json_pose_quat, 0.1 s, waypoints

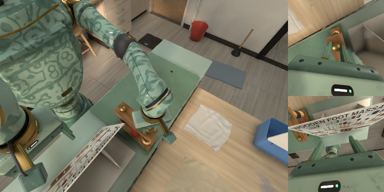R 475 -182 1191, 0 0 -100, 0 -100 0, 80. L 600 43 1046, 0 0 -100, -63 -78 0, 26. Base. Camera 678 -137 1552, -29 47 -84, 82 58 4
{"right": {"position": [0.475, -0.182, 1.191], "rotation": [0.000, 1.000, 0.000, -0.001], "gripper": 0.080}, "left": {"position": [0.600, 0.043, 1.046], "rotation": [0.002, 0.943, -0.333, 0.000], "gripper": 0.026}, "base": [0.000, 0.000, 0.000]}

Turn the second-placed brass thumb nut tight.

{"right": {"position": [0.475, -0.181, 1.191], "rotation": [0.000, 1.000, 0.000, 0.000]}, "left": {"rotation": [0.002, 0.827, -0.562, 0.004], "gripper": 0.000}}
